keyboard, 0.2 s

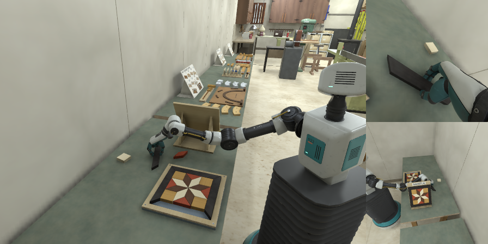R -145 723 1075, 0 100 0, -100 0 -1, 30, tips 15 24 124, 24 68 125, 7 69 125, -10 41 62, -21 40 56. Base. Camera 745, 1 43 90, 100 -1 0

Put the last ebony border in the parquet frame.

> x15 little 0 0 -2
